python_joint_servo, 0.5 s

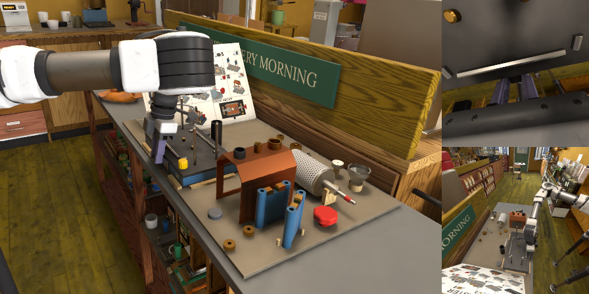R joints 19 97 -107 115 -79 74 76, 550 245 40, -20 -6 -98, 28 -96 0, 22. Torso joints 662. Base. Camera 522 -588 494, 22 86 -46, 97 -24 2
arm.servo_j([0.331, 1.689, -1.875, 2.010, -1.382, 1.290, 1.320])
arm.gripper.move(0.022)
torso.move(0.662)
base.move(0.000, 0.000, 0.000)

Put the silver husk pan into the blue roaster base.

arm.servo_j([0.336, 1.688, -1.875, 2.011, -1.380, 1.289, 1.321])
arm.gripper.move(0.036)
